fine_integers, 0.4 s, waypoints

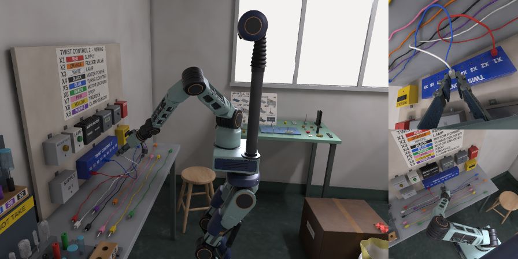R 603 40 146, 72 -26 -64, 33 94 0, 15. Base. Camera 44 1430 744, 11 -95 -30, -99 -12 2
60258,4028,14617,3846,22395,-1800,1476,0,0,0

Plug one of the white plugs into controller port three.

63224,8345,10479,1242,22673,-547,0,0,1,0
